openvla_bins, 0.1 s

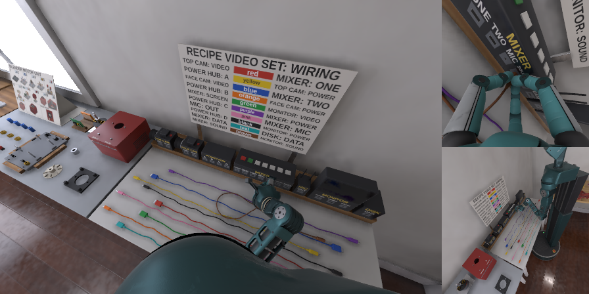R 204 157 703, 34 -25 91, 90 -20 -39, 0, tips 0 -13 152, 0 0 145, -11 6 152. Base. Head -18 50. Camera 715, 0 -65 -76

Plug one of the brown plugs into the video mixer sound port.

126 131 126 128 128 128 0 128 127 129 128 129 129 127 129 129 128 128 128 128 128
